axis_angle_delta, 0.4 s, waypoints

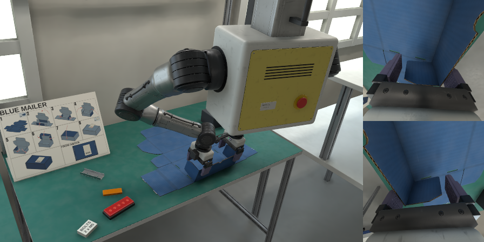R 327 -125 871, 17 5 -98, 94 28 18, 90. L 273 57 871, 17 5 -98, -94 -28 -18, 90. Base. Camera -767 589 1733, 80 -34 -49, -35 -93 7

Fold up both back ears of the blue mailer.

right position: 0.0 0.0 4.0; rotation: -0.08 0.90 -0.43 0.4; gripper: 8.1
left position: -0.9 0.4 4.0; rotation: 0.06 -1.00 -0.08 0.4; gripper: 8.1
base: 0.0 0.0 0.0
